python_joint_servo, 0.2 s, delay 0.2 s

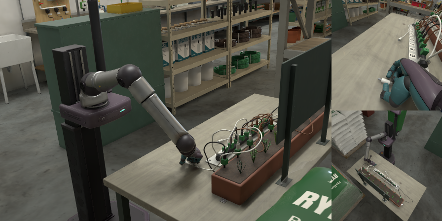R joints 9 73 18 70 24 62 -95, 514 136 8, -43 1 -90, 4 100 0, 7, tips 17 31 107, 18 62 108, 7 44 74, -10 40 66, -21 39 60. Torso joints 735. Base. Camera 1402 -945 845, -63 68 -38, 75 66 -6
arm.servo_j([0.153, 1.270, 0.315, 1.225, 0.411, 1.084, -1.649])
arm.gripper.move(0.007)
arm.move_thumb(0.017, 0.031, 0.107)
arm.move_index(0.018, 0.062, 0.108)
arm.move_middle(0.007, 0.044, 0.074)
arm.move_ring(-0.010, 0.040, 0.066)
arm.move_little(-0.021, 0.039, 0.060)
torso.move(0.735)
base.move(0.000, 0.000, 0.000)

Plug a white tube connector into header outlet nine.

arm.servo_j([0.152, 1.298, 0.315, 1.211, 0.408, 1.072, -1.658])
arm.move_index(0.017, 0.062, 0.108)
arm.move_little(-0.021, 0.039, 0.059)
